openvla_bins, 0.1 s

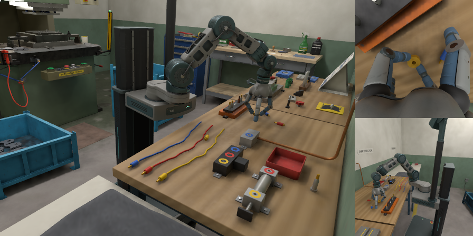R 410 -29 1305, -6 92 39, 94 18 -28, 25, tips 0 -23 154, 98 0 155, 0 21 154, -98 0 155. Base. Camera 492, 5 -92 -39

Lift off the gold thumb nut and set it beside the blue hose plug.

128 132 129 128 128 128 16 128 124 132 128 128 128 128 134 134 128 128 128 128 128 128
